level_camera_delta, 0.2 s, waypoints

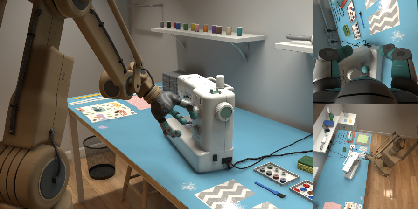R 79 382 987, 73 68 -8, -62 70 34, 63, tips 0 -42 119, 36 21 119, -36 21 119. Camera 600, -1 31 95, 100 2 0

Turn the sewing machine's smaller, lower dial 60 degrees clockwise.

R483522551507500485498t500499501i500501500m500501500
